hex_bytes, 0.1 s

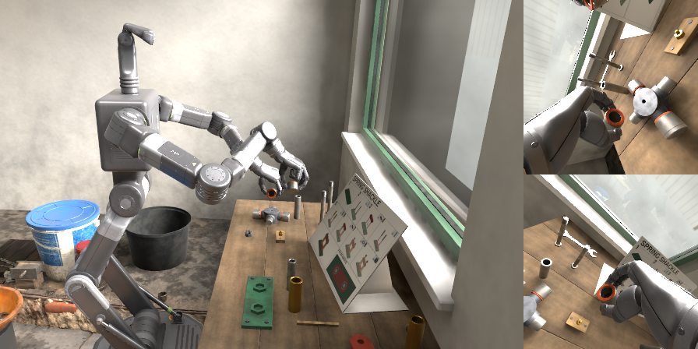R 127 536 1424, 5 100 -2, 100 -5 -1, 34, tips 15 21 124, 23 70 125, 6 71 125, -10 42 56, -22 42 51. L 58 638 1609, 13 92 38, -97 4 25, 34, tips 16 -22 124, 24 -71 125, 6 -71 125, -10 -43 56, -22 -41 51. Base. Camera 739, 1 33 94, 100 -3 0

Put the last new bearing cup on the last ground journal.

80880F804800800800CCA8008008008008008008008008008008008008008008007807ED87B7CB72D7B4CD0800800800800800800800800800800800800800800800800800800
